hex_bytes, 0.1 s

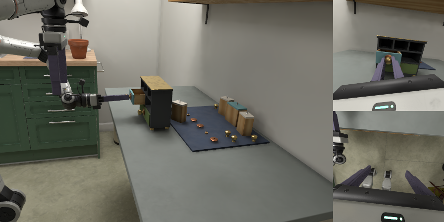R -329 237 801, 0 100 0, 22 0 -98, 128. L -171 390 1168, 96 -4 29, 27 -26 -93, 23. Base. Camera 497, 2 36 93, 100 -6 0

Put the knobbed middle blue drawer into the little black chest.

8008008008008008000007FC802868800800800E70800800800
